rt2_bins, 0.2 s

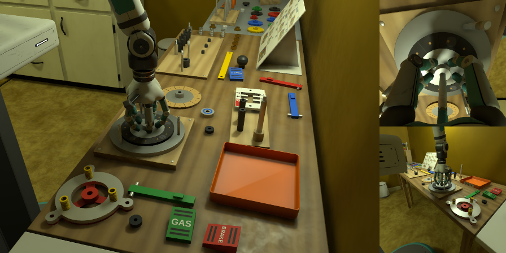R 457 148 57, 0 0 -100, -54 84 0, 44, tips 0 -30 146, 29 -9 147, 17 24 147, -18 24 147, -28 -9 146. Camera 787 -616 613, -21 80 -56, 96 27 2

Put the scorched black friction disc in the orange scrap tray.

0 128 128 128 128 128 128 208 128 134 128 123 130 128 125 124 128 131 123 128 134 130 128
